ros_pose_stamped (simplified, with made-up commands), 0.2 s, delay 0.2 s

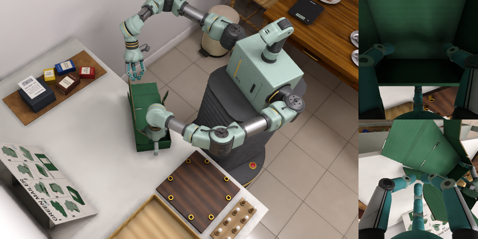R 496 -317 132, 11 46 -88, 23 85 47, 11, tips 0 -14 147, 12 7 147, -12 7 147. L 558 -11 39, 1 3 -100, -98 -18 -2, 99, tips 0 58 147, 50 -28 147, -50 -29 146. Base. Camera 953 569 1489, -33 -38 -86, -86 50 11
right_pose: {position: {x: 0.4959, y: -0.3173, z: 0.1321}, orientation: {x: 0.127, y: 0.962, z: 0.241, w: 0.025}}
right_gripper: {position: 0.0112}
right_thumb: {thumb_x: 0.0000, thumb_y: -0.0137, thumb_z: 0.1467}
right_index: {index_x: 0.0117, index_y: 0.0070, index_z: 0.1468}
right_middle: {middle_x: -0.0117, middle_y: 0.0066, middle_z: 0.1469}
left_pose: {position: {x: 0.5577, y: -0.0108, z: 0.0390}, orientation: {x: -0.767, y: 0.641, z: 0.006, w: 0.016}}
left_gripper: {position: 0.0993}
left_thumb: {thumb_x: 0.0000, thumb_y: 0.0577, thumb_z: 0.1467}
left_index: {index_x: 0.0497, index_y: -0.0284, index_z: 0.1467}
left_middle: {middle_x: -0.0502, middle_y: -0.0289, middle_z: 0.1465}
base: {forward: 0.0000, left: 0.0000, turn_left: 0.000}

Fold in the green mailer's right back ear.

right_pose: {position: {x: 0.5134, y: -0.3413, z: 0.1140}, orientation: {x: 0.159, y: 0.950, z: 0.268, w: 0.019}}
right_gripper: {position: 0.0116}
right_index: {index_x: 0.0123, index_y: 0.0067, index_z: 0.1472}
right_middle: {middle_x: -0.0120, middle_y: 0.0069, middle_z: 0.1470}
left_pose: {position: {x: 0.5564, y: -0.0165, z: 0.0330}, orientation: {x: -0.767, y: 0.641, z: 0.010, w: 0.023}}
left_gripper: {position: 0.0998}
left_thumb: {thumb_x: 0.0000, thumb_y: 0.0580, thumb_z: 0.1463}
left_index: {index_x: 0.0501, index_y: -0.0285, index_z: 0.1459}
left_middle: {middle_x: -0.0507, middle_y: -0.0290, middle_z: 0.1465}
